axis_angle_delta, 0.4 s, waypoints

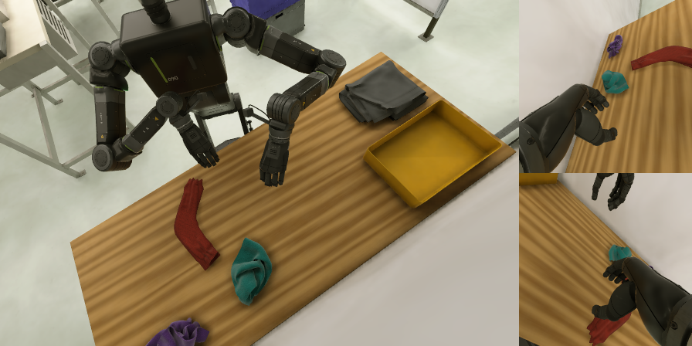R 313 21 1019, 0 0 -100, 90 43 0, 62, tips 15 8 124, 21 85 125, 4 85 125, -12 86 122, -27 86 110. L 464 227 1068, 0 0 -100, -85 53 0, 45, tips 15 -17 125, 21 -77 125, 4 -77 125, -13 -76 121, -27 -79 109. Base. Camera 793 225 1786, -42 -5 -91, 18 97 -14

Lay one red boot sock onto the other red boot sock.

right position: 2.8 -9.1 -9.0; rotation: 0.01 -0.04 -1.00 26.2; gripper: 6.3; thumb: 0.0 -0.1 0.0; index: 0.0 0.0 0.0; middle: 0.0 0.0 0.0; ring: 0.0 0.1 0.0; little: -0.1 0.3 0.0
left position: 0.0 0.1 0.0; rotation: -0.89 -0.45 0.06 0.1; gripper: 4.4; thumb: 0.0 0.0 0.0; index: 0.0 0.1 0.0; middle: 0.0 -0.1 0.0; ring: 0.0 0.0 0.0; little: 0.0 0.0 0.0
base: 0.0 0.0 0.0
